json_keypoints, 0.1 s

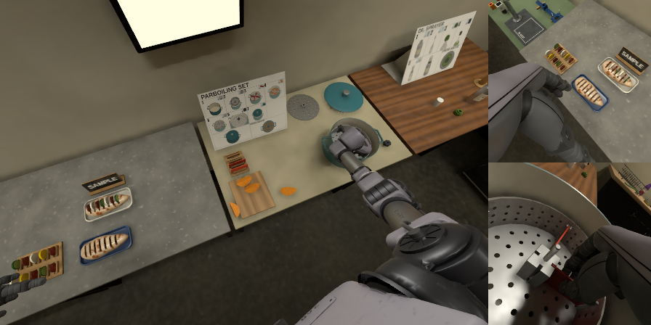R 269 -728 62, -2 -2 -100, -36 -93 3, 3, tips 14 38 124, 21 56 125, 5 55 125, -12 43 56, -28 40 51. L 426 385 446, 3 -51 -86, -47 -77 44, 96, tips 15 12 123, 26 -105 124, 5 -106 125, -16 -106 122, -40 -102 103. Base. Head -35 66. Camera 209 -34 933, 33 -23 -91, -57 -82 0
{"right": {"points": [271.2, -726.2, 181.8, 272.7, -717.7, 61.5, 264.4, -739.1, 62.1], "thumb": [14.5, 37.9, 124.2], "index": [21.2, 56.3, 125.2], "middle": [5.0, 55.3, 125.0], "ring": [-11.8, 43.3, 55.5], "little": [-27.8, 40.4, 51.1]}, "left": {"points": [422.1, 446.1, 548.6, 398.8, 340.2, 471.1, 453.1, 429.1, 420.0], "thumb": [15.0, 12.0, 123.1], "index": [25.9, -105.5, 124.4], "middle": [5.0, -106.2, 125.3], "ring": [-16.1, -106.4, 121.7], "little": [-39.7, -102.0, 103.2]}, "base": [0.0, 0.0, 0.000], "head": [-0.612, 1.152]}

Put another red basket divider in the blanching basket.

{"right": {"points": [271.6, -727.0, 181.8, 275.0, -713.5, 61.4, 262.9, -745.0, 62.3], "thumb": [14.5, 32.7, 124.1], "index": [21.7, 60.8, 125.2], "middle": [5.0, 60.4, 125.1], "ring": [-11.8, 41.8, 60.0], "little": [-27.3, 37.9, 55.6]}, "left": {"points": [422.3, 446.1, 548.7, 399.0, 340.2, 471.2, 453.2, 429.2, 420.2], "thumb": [15.0, 11.9, 123.1], "index": [25.9, -105.4, 124.4]}}
